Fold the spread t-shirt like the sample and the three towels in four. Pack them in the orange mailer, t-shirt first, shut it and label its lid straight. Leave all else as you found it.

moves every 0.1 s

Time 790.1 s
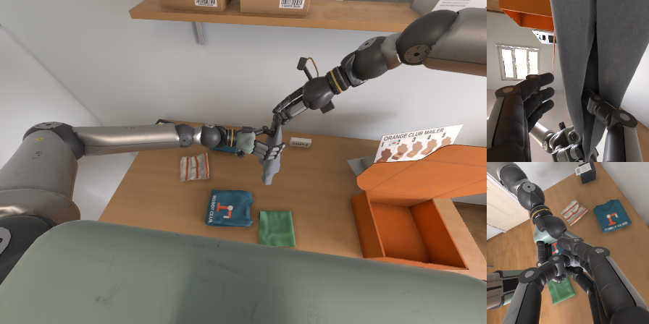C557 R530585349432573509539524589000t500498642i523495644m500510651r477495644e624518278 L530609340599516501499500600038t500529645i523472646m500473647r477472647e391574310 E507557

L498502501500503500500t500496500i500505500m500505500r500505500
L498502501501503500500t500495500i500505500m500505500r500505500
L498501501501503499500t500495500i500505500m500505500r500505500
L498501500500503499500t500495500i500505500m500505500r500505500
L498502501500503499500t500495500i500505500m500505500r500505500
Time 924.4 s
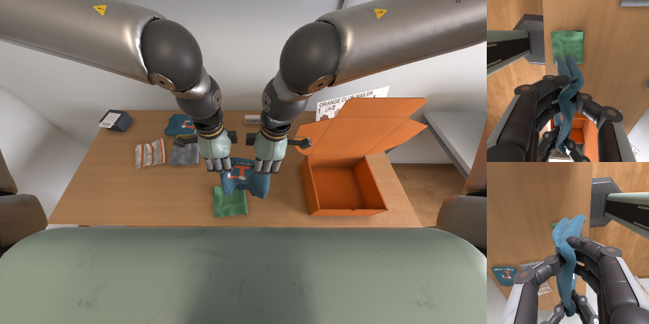C560 R514605309493600500500500400005t500491643i523507645m500514646r477509645e593512311 L485605309507600500500500600005t500509643i523493645m500487647r477492645e414509309 E500560

B500428500
B500430500
B500431500
B500433500
B500434500
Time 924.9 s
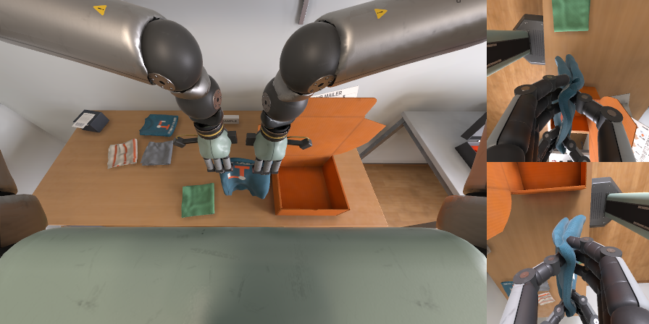C560 R514605309493600500500500400005t500491643i523507645m500514646r477509645e589512311 L485605309507600500500500600005t500509643i523493645m500487647r477492645e410509309 E500560

B500436500
B500438499
B500441499
B500444500
B500446500
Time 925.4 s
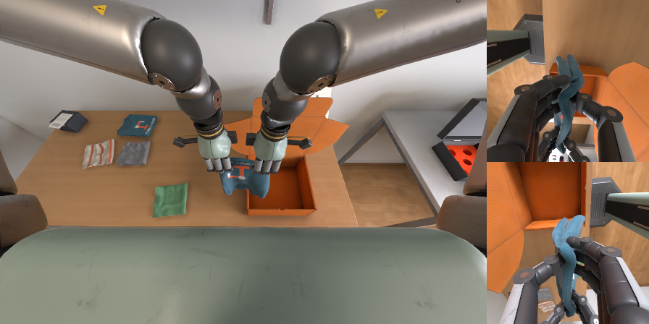C560 R514605309493600500500500400005t500491643i523507645m500514646r477509645e591512311 L485605309507600500500500600005t500509643i523493645m500487647r477492645e412509309 E500560

B499450500
B500454500
B500458500
B500462500
B500466500
